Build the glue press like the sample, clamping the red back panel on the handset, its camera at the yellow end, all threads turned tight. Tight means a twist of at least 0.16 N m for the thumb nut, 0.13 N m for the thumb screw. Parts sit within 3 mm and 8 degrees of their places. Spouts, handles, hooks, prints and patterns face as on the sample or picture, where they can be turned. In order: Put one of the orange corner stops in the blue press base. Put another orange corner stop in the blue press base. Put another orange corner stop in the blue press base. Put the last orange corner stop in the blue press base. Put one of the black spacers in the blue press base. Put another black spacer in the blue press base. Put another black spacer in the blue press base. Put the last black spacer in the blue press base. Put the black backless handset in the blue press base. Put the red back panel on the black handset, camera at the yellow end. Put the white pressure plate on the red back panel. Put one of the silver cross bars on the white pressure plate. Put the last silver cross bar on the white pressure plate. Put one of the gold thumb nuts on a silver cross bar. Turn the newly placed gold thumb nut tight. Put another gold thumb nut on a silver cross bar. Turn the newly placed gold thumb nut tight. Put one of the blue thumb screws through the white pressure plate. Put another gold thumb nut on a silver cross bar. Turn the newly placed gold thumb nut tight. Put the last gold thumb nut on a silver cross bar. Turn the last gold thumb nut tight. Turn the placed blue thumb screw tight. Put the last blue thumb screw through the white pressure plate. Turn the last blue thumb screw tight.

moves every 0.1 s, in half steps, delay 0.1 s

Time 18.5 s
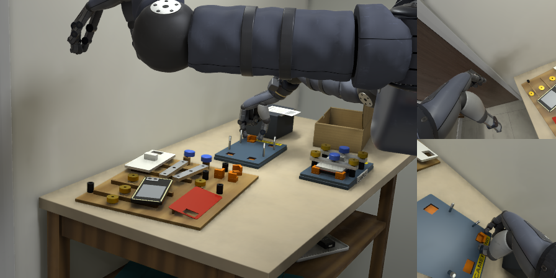C517 R540637719500600500411501546017t515524624i515570626m507543572r490540565l479540558e605585644 L460559567500600500595500470096t515512623i521394624m504394625r487393622l472396602e490538483

R492442455500482500500m500501502r500500501
R486450428500476500500
R483466411500472500500
R480482403498470501500
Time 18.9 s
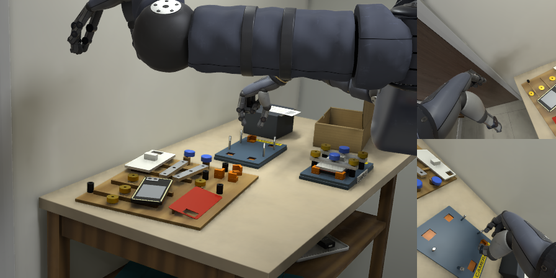C517 R537626706501600501405500530018t515524624i515570626m507544574r490540566l478539559e613587642 L461558566500600500595500470096t515512623i521394624m504394625r487393622l472396602e490538483

R479492402498470501500
R479496402498470501500
R480500401497470499500
R480502401497472499500
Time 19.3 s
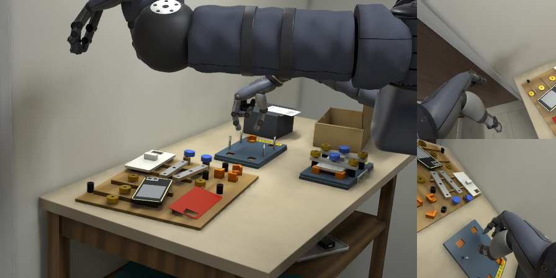C517 R533625684500600500400500508018t515524624i515570626m507544574r490540566l478539559e618591638 L461558566500600500595500470096t515512623i521394624m504394625r487393622l472396602e490538483

R479504402500472500500
R479508402500472500500
R481512409498472501500
R485518422498476501500e499520479
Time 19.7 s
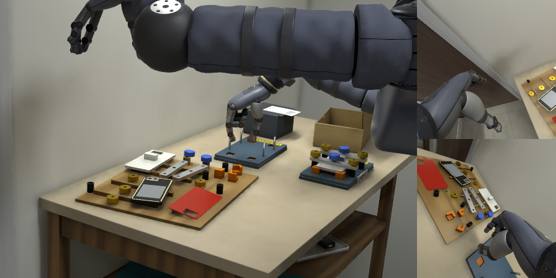C517 R528627663500600501401500487018t515524624i515570626m507544574r490540566l478539559e620595634 L461558566500600500595500470096t515512623i521394624m504394625r487393622l472396602e490538483

R490524444498482501500
R494524468498488501500
R497518485
R497512492500498500500
